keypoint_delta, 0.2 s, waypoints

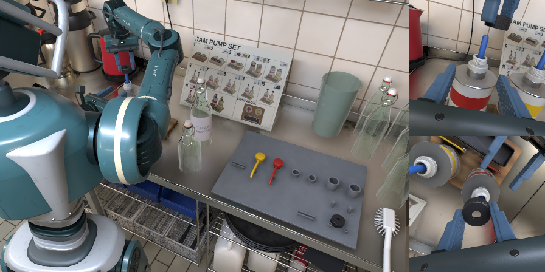R -290 576 1002, -1 100 -1, -96 -1 -28, 36. L -333 658 957, 51 1 86, 86 0 -51, 60. Base. Camera 819, 0 68 73, 100 0 0

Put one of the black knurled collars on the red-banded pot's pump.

R492505506466500493535501513 L501500500499499499499499499 B500500500
